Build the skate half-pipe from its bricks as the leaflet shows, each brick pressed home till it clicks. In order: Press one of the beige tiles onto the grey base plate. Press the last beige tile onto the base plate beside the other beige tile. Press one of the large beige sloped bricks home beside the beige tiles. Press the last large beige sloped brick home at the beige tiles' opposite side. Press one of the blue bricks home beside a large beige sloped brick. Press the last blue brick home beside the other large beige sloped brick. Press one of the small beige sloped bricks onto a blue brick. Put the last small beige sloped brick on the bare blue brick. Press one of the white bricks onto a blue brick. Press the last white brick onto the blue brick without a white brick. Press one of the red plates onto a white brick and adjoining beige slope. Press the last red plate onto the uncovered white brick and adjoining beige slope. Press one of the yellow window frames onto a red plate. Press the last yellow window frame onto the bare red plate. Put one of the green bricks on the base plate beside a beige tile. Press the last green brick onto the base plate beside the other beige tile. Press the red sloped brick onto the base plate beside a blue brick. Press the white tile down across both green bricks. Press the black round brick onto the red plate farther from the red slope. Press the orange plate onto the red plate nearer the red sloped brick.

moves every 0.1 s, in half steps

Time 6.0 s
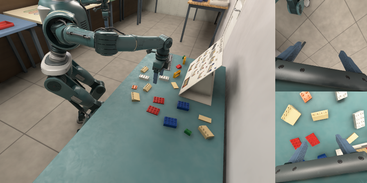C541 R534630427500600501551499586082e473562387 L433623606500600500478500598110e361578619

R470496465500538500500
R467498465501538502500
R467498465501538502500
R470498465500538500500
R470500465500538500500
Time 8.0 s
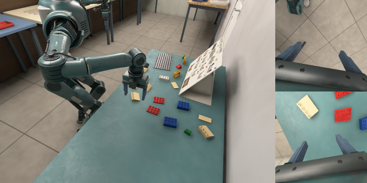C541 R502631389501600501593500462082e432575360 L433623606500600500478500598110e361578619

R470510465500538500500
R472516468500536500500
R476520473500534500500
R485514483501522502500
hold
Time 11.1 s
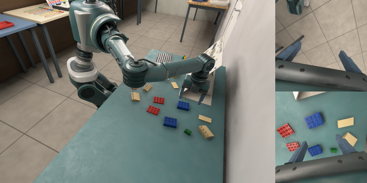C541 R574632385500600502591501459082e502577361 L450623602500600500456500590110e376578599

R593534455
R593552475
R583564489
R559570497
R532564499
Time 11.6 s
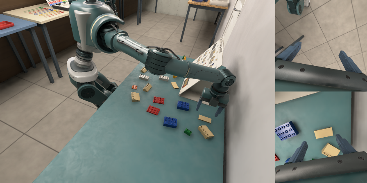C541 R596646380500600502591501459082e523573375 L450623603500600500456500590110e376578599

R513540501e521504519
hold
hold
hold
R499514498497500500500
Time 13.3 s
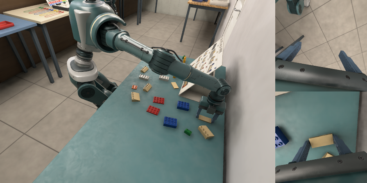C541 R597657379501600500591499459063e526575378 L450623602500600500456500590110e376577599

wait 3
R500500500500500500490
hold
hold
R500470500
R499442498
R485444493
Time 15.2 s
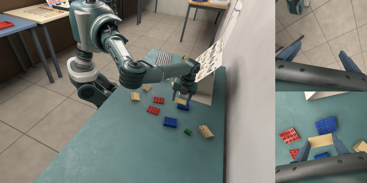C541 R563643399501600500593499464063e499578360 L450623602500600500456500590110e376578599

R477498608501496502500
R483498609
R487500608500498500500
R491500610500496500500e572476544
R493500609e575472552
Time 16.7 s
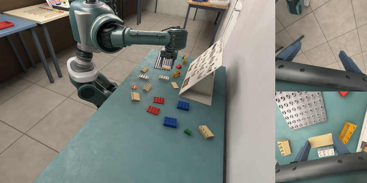C541 R557645486500600500596500471063e545566415 L450623602500600500456500590110e376578599

R509508607
R509510607502496499500
R510514606
R511516603502498499500
R509522585499498498500
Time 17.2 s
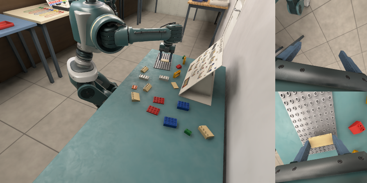C541 R559648515500600500597500474063e547571443 L450623602500600500456500590110e376578599

R507522561
R505516531502498499500
R504506509
hold
hold
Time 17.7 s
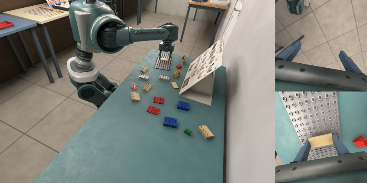C541 R559651523500600501597500475063e545574452 L450623602500600500456500590110e376578599

R496510498
R492518496500502500500
R494518495
R499512498
hold
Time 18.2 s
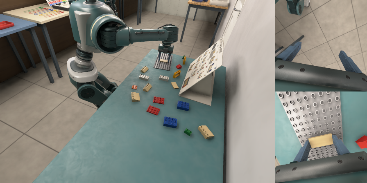C541 R558654522500600501597500474063e545576452 L450623602500600500456500590110e376578599

R500504500
R500502500
R500500500
R500498500
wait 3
R500500500498500501510
R500500500498500501508
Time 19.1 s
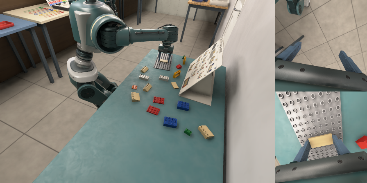C541 R558654522500600500597500474068e545576452 L450623602500600500456500590110e376578599

R500500500500500500500
R500500500
hold
hold
R498492501
R497484500501500502468
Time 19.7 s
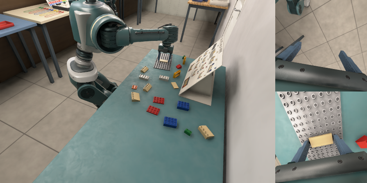C541 R558653523500600500597500474071e545575452 L450623602500600500456500590110e376578599

R500486500
hold
hold
hold
hold
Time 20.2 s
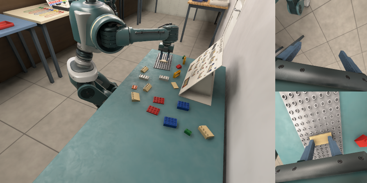C541 R558652522499600501597501474039e545575451 L450623602500600500456500590110e376578599

hold
R499506498
R499514498
R500524500
R500528500
R500530500
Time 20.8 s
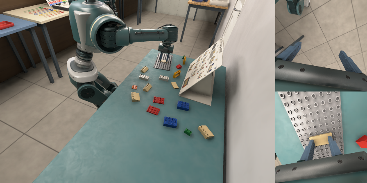C541 R558654522500600501597501474039e545576452 L450623602500600500456500590110e376578599

hold
R500512500
R500500500
R500498500
hold
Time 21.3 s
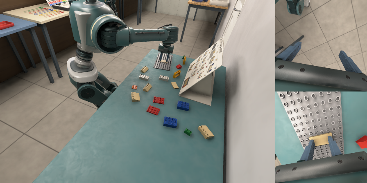C541 R558654522499600501597501474039e545576452 L450623603500600500456500590110e376579599

hold
hold
R502480489500486500500
R504464478500472500538
R505462466500464500500
R504474458500462500500
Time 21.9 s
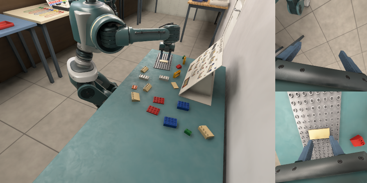C541 R559648518499600501600501491051e546572446 L450623602500600500456500590110e376578599

R506480451500460500500e506478454
R507484448500460500500
R504488448500460500500
R504492448500462500500
R506492446498462501500
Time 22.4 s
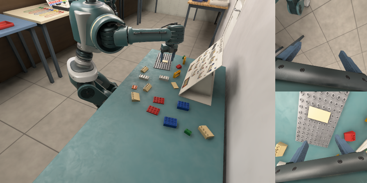C541 R561644505500600501596500527077e548568433 L450623602500600500456500590110e376578599

R506492446498460501500
R506494446500460500500
R506496446500462500500
R506496446498462501500
R506496446498460501500
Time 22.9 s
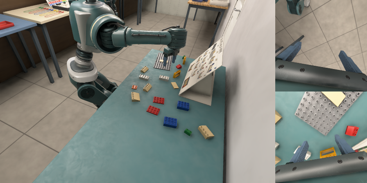C541 R562643490500600501580500560077e546568419 L450623602500600500456500590110e376578599

R506498446500460500500
R506498446500462500500
R506498446500462500500
R509500447500460500500
R509500447500460500500
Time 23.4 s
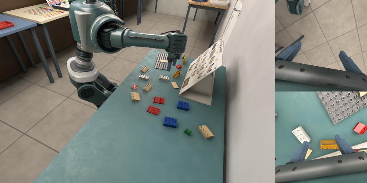C541 R565642476500600501553499585077e543568406 L450623602500600500456500590110e376578599

R506500446498462501500
R506502446498462501500
R506502446500460500500e480498458
R506504446500460500500e478498459
R506504446500460500500e477498462
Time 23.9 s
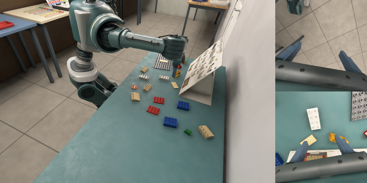C541 R567642462500600501520499598077e538568394 L450623602500600500456500590110e376578599

R504508448500462500500e476508460
R505508449500462500500e477508465 Le500500500
R505518452500462500500
R505526459500466500500
R501540474498478501500
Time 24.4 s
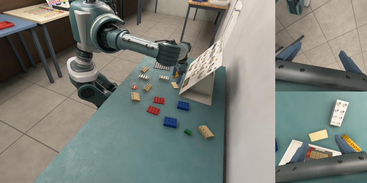C541 R568646449500600502485498599077e532571385 L450623603500600500456500590110e376578599

R500550490
R500534500
hold
R500500500
hold
R500502500
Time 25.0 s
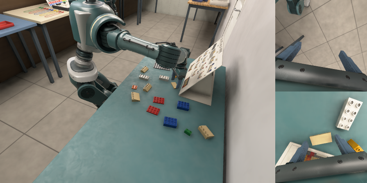C541 R568653448500600501482499598077e533573386 L450623602500600500456500590110e376578599

R503508500
R503516500499502498493
R503518500
R500516500
hold
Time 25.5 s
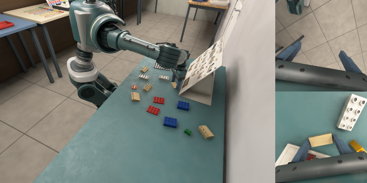C541 R569657448500600501483499598070e533574387 L450623602500600500456500590110e376578599

hold
hold
R500500500500500500485
hold
hold
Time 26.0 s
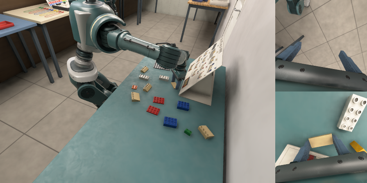C541 R569657448500600501483499598063e533574387 L450623602500600500456500590110e376578599

hold
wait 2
R500470500
R500442503500502500500
R500436510500510500500
R500450520500520500500
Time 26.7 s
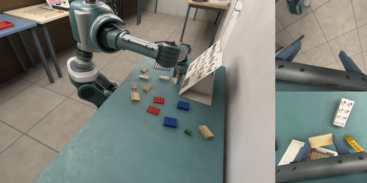C541 R569646449500600501488499599063e532571385 L450623602500600500456500590110e376578599

R497464537500528500500e514484519
R496476550500534500500e523480535
R497486557500536500500e525488538
R497490557500538500500e525496541
R497492557500538500500e524490544
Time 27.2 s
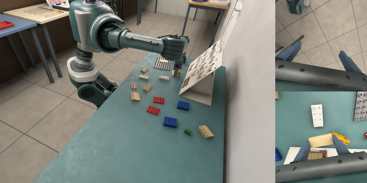C541 R567641463500600500520500598063e538568394 L450623602500600500456500590110e376578599

R497494557500536500500
R495494558503536500500
R495496558503536500500
R497498557500538500500
R495498558500538500500
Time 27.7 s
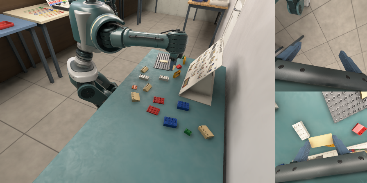C541 R566640478500600500551500586063e543567406 L450623602500600500456500590110e376578599

R495500558500536500500
R497500557500536500500
R497500557500536500500
R497500557502536499500
R495502558502538499500
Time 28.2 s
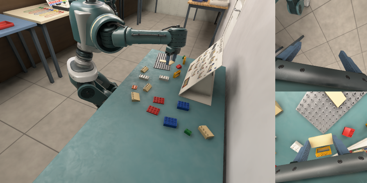C541 R564640493500600501577500564063e547567420 L450623602500600500456500590110e376578599

R495504558500538500500e507498557
R497506557500536500500e505500558
R497504557502536499500e503500555
R495506555502536499500
R495506555500536500500
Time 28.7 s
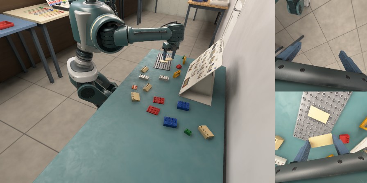C541 R563642508499600501594500534063e547567435 L450623602500600500456500590110e376579599

R497510557500538500500
R497510557500538500500
R494514556500536500500
R495516555502536499500
R497518554502536499500
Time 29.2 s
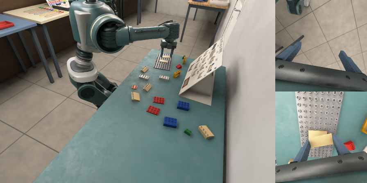C541 R561645523499600501600501500063e545571450 L450623602500600500456500590110e376579599

R496522550500536500500
R496532542500536500500
R498538531502532499500
R499526516502520499500
hold
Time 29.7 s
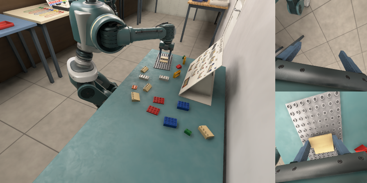C541 R560652531499600501597501474063e542576461 L450623602500600500456500590110e376579599

hold
hold
R500506497
R500512493
R500512493498500501500
R500508497
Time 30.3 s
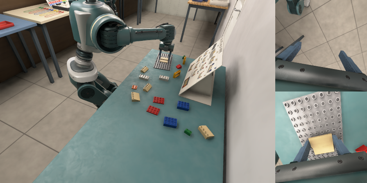C541 R560654530499600501597502475063e542577460 L450623602500600500456500590110e376579599

R500506500
hold
hold
R500500500
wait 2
R500500500500500500510
R500500500500500500508
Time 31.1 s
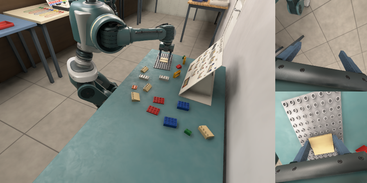C541 R560654530499600501597502475068e542577460 L450623602500600500456500590110e376579599

hold
hold
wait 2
R500490500
R500482500499500498468
hold
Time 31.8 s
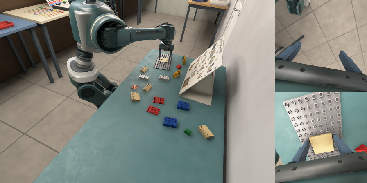C541 R560653530499600501597501475067e542576460 L450623602500600500456500590110e376579599

R501496502
hold
hold
hold
hold
R500506500
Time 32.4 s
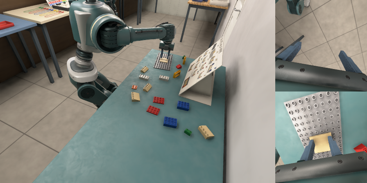C541 R561652531499600500597501475039e542576460 L450623602500600500456500590110e376579599

R500514500
R500524500
R500528500
R499530498
R499524498
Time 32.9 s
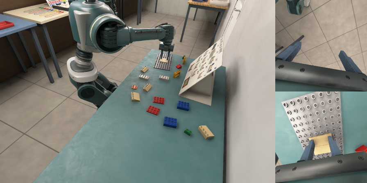C541 R561654531499600501597501475039e542577461 L450623602500600500456500590110e376578599

R499512498
R500500500
R500498500
hold
hold
hold
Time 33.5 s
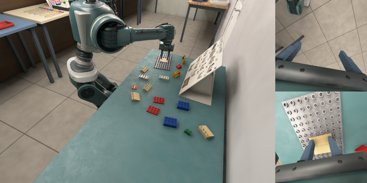C541 R561654531499600500597501475039e542577461 L450623602500600500456500590110e376579599

R497464492 L507492510500484500472
R496430481 L511486519500468500500
R494414457502500499500 L516488525500462500500
R487422435e516440424 L517494527500462500500
R486432419e513444412 L519498530500462500500
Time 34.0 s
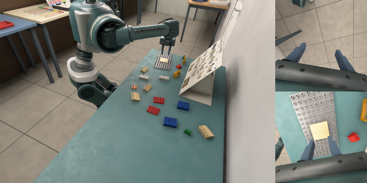C541 R559638522500600501597500475039e545566449 L453621607500600500435500576082e379577601

R483444409 L518500532500462500500
R480456401 L517502530500462500500
R481462398 L518504529502462499500
R481468395 L518506529502462499500
R480472394 L518508529500462500500
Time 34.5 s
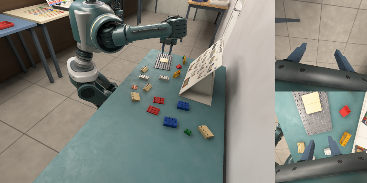C541 R555626496501600501597500475039e545558422 L457622615500600500412500548082e384575604

R479478392 L517510530500462500500
R479482392 L517512527500462500500
R480484391e457502396 L516516525500462500500
R480486391e449508399 L516518525502462499500
R479490392e442520399 L513520525502462499500
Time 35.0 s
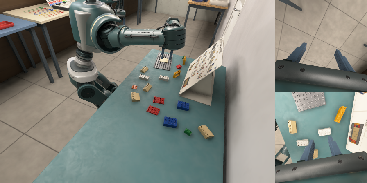C541 R550621468501600501597499475039e536558393 L462625623500600500401500515082e389574606

R477492390e433530400 L514524522500462500500
R479494389e425538406 L510528517500462500500
R480496391e417542412 L508530514500462500500
R480500391 L507532510500464500500
R480502391 L505532506500466500500
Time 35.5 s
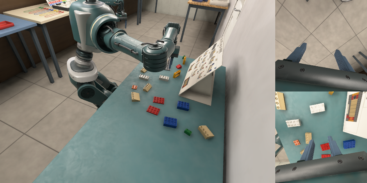C541 R545619442501600501597499475039e515568369 L464632627500600500401500483082e393574608

R479506389 L502520503502478499500
R480508394 L500506500
R483514411
R487518431498500501500 L500500500500500500500
R493514460
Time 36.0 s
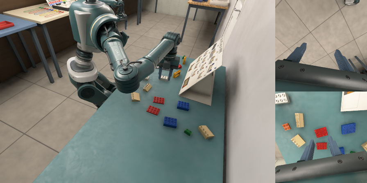C541 R541622415501600501597499475039e492582358 L464635628500600500405500470082e393574608

hold
hold
hold
B499499496
B497496486
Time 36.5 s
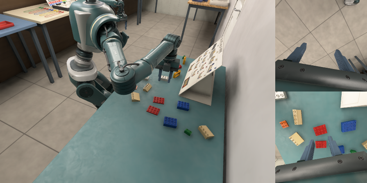C541 R541623413501600501597500475039e490583357 L465635628500600500405500470082e393574608

B493492472
B490487457
B487483445
B486480435
B484479429
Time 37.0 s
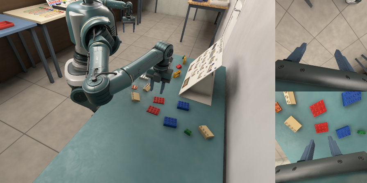C541 R526623387501600500591500459039e467583341 L487635612500600500401500487082e413574604

B483478426
B483478427
B484479431
B486482439
B489485449
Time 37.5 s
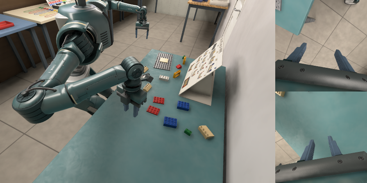C541 R496623353501600501578500437039e427583324 L516635580500600500401500513082e442574592

B492489462
B495493476
B498497489
B499496490
B499492479
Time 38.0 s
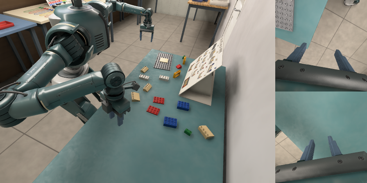C541 R484622344501600500572499430039e413583320 L524635568500600500402500521082e451574586

B499486463
B498481449
B497477438
B496474431
B496472427
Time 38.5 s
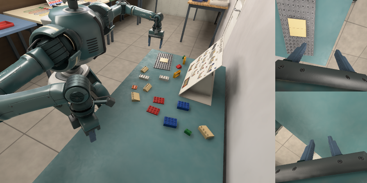C541 R459623324501600500557500418039e385583315 L541635537500600500408500539082e474574568

B496472426
B496474429
B497476435
B497479444
B498484456
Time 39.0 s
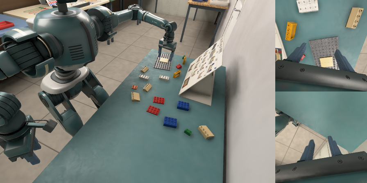C541 R423623306501600500535500406039e349583315 L555635492500600500421500561082e497574539

B499489470
B500495485
B500497492
B502495485
B505489469
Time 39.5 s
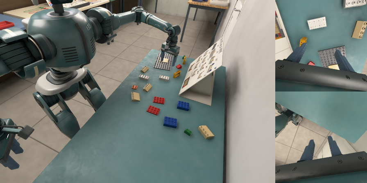C541 R413622303501600500529499404039e338583317 L557635480500600500425500566082e503574529

B507484454
B508480443
B509477434
B510475428
B510474425
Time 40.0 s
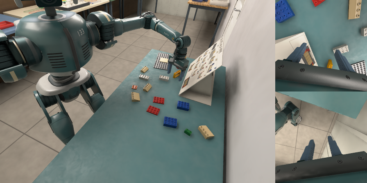C541 R386622295501600500510499400039e314583324 L562635441500600500439500579082e520574496

B509474427
B509476432
B508479440
B507483450
B505487463
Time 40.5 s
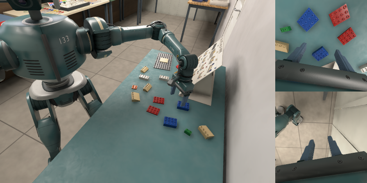C541 R348623293501600499483500401039e289583339 L555635387500600500462500593082e530574457

B503492478
hold
hold
hold
hold
